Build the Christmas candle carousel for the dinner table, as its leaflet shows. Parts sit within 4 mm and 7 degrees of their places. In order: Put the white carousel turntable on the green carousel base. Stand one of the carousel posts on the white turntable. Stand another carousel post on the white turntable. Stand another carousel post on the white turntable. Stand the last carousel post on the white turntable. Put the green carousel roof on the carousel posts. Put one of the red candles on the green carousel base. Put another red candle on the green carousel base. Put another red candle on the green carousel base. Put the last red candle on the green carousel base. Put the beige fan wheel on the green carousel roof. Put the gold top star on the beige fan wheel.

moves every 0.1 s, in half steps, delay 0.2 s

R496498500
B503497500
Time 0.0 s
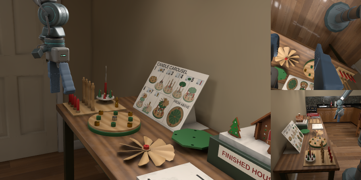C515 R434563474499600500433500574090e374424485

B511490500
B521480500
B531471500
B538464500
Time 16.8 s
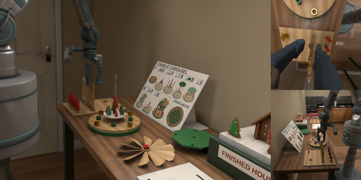C515 R443586590499600499405499469033e414437551

R500504498
hold
R500498498502500500477
hold
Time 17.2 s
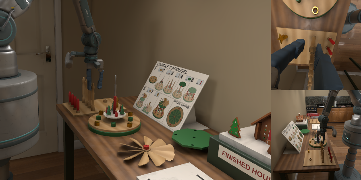C515 R444590590499600500405499469033e417441554

hold
hold
hold
hold
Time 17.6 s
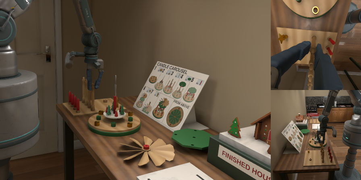C515 R444590590499600500405500470016e417441553

R498496498500500500493
hold
hold
hold
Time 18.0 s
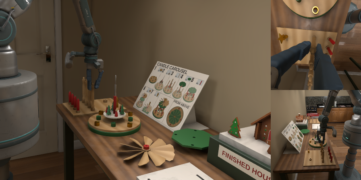C515 R444590590499600500405499470016e417441553

R500470498
R500442496
R501440490498500500500
R507458482496502500500
R520470461494504502500
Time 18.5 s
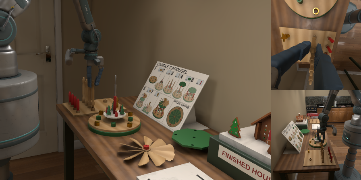C515 R444584590500600501405500469016e414437550

R528472436492508504500
R533474412490510505500
R532476400490512503500
R530480396490512501500
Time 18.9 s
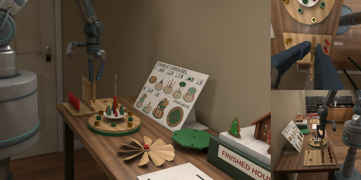C515 R448577582498600497404497472016e414433544

R530482394492510500500
R530486394496510500500
R532488396498510498500
R538492400500510496500
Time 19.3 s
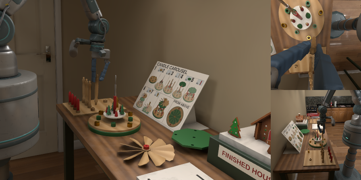C515 R454573561495600492402494481016e417428533

R549494407504510496500
R563500420506508496500
R572506438508508494500
R566510462508506494500
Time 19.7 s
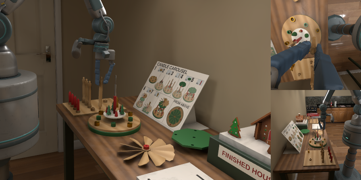C515 R463571540496600494401495488016e421425520

R551510481508504496500
R526506494
hold
hold
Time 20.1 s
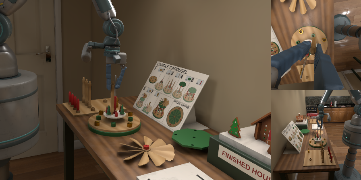C515 R476573530498600500400498492016e428428514

R496498500500500498500
R498498500
hold
hold
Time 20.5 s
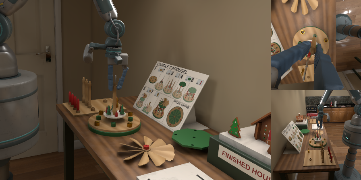C515 R477574530499600500400499493016e429429513

hold
hold
R494498502
hold
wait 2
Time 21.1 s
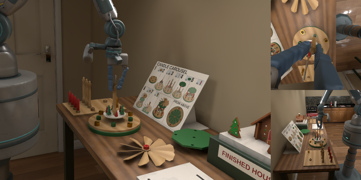C515 R477574531499600500400499493016e429429514

R496516498500500502500
R494532498
R496536498
R498528500
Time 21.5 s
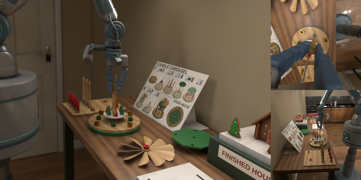C515 R477576531498600500400498493016e430429514

R496522498
R496518500
R496518500
R498518500
